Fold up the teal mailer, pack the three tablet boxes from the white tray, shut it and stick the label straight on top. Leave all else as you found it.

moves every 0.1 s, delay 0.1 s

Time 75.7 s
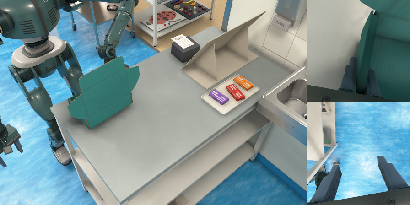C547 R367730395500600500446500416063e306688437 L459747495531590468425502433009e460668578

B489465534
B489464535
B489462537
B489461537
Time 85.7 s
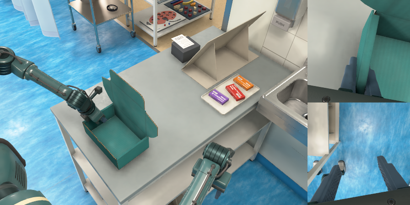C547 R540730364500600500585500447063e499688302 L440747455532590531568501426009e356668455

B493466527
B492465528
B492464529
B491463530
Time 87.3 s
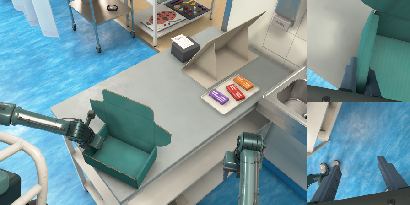C547 R566730375500600500598500482063e551688303 L439747423518590540590501456009e361668393

B492464528
B492466527
B492467527
B492469525
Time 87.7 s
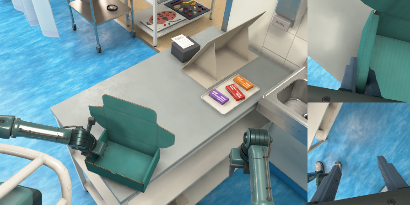C547 R571730379500600500600500490063e562688305 L441747415515590541593501464009e366668379

B493471523
B494472522
B494474521
B494476519
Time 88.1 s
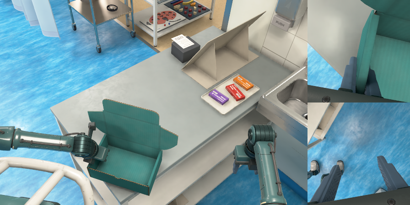C547 R575730382500600500600500498063e571688308 L443747410512590542595502470009e370668368

B495478517
B495481515
B496483514
B496485512
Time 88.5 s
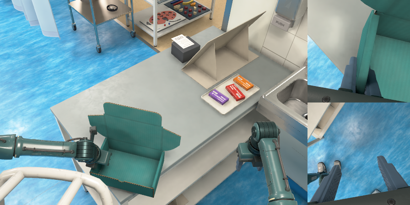C547 R578730385500600500600500503063e577688310 L445747405510590543597502475009e374668361

B497488510
B498491508
B498493506
B499495504
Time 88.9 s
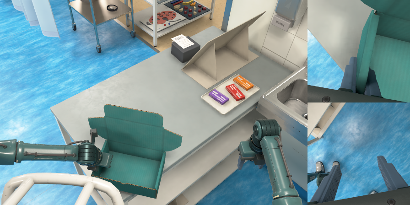C547 R579730387500600500600500506063e580688312 L445747403508590543598502478009e376668357

hold
hold
B501497501
B502494504
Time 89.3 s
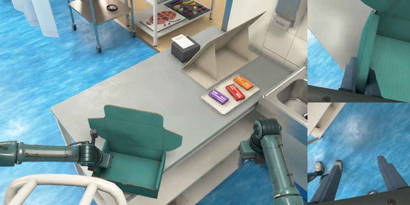C547 R580730387500600500600500506063e581688312 L446747403508590543598501479009e376668357

B504491506
B505489507
B507486508
B508484509
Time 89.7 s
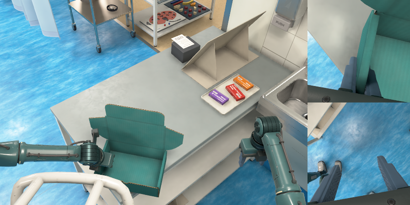C547 R582730391500600500600500508063e585688317 L447747404507590543598501480009e379668357

B509481511
B509479512
B510478514
B512476515
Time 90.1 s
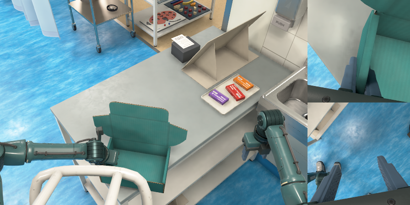C547 R586730398500600500599500511063e592688324 L452747407506590544599501484009e385668357

B513473516
B514471517
B514470518
B515468519
